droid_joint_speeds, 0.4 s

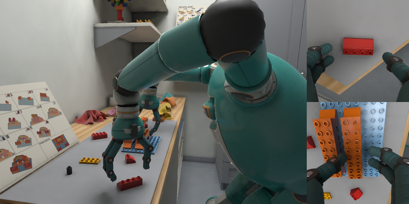R joints 113 39 -72 113 86 -92 -80, 415 11 79, 9 0 -100, -100 2 -9, 36, tips 0 -27 145, 12 26 147, -12 26 147. L joints 130 101 -112 127 -83 71 -93, 401 336 61, -2 -1 -100, -77 -63 2, 85, tips 0 52 145, 12 -51 147, -12 -50 147. Torso joints 365. Base. Camera 259 883 338, 14 -98 -16, -99 -14 1

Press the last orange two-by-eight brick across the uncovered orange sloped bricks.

[-0.04, -0.02, -0.03, 0.10, -0.05, 0.01, 0.10, 0.71, 0.000, 0.000, 0.000, 0.000, 0.000, 0.000, 0.000, 0.000, 0.000, 0.00, 0.00, 0.00, 0.00, 0.00, 0.00, 0.00, 0.32, 0.000, 0.000, 0.000, 0.000, 0.000, 0.000, 0.000, 0.000, 0.000, 0.000, 0.000, 0.000, 0.000]
